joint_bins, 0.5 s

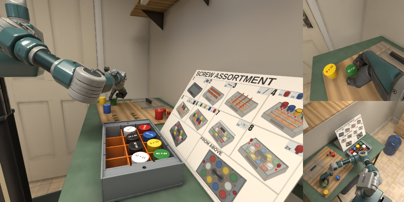R joints 56 39 -73 106 78 -46 30, 460 71 939, -37 44 -82, 78 63 -2, 33, tips 15 14 124, 15 80 125, 6 43 74, -10 40 66, -22 40 59. Torso joints 741. Base. Camera 284 -881 1162, 42 88 -25, 91 -42 3

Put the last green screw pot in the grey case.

128 128 128 128 128 128 127 62 128 132 127 128 123 128 128 128 128 128 128 128 128 128 128 128 128 128 128
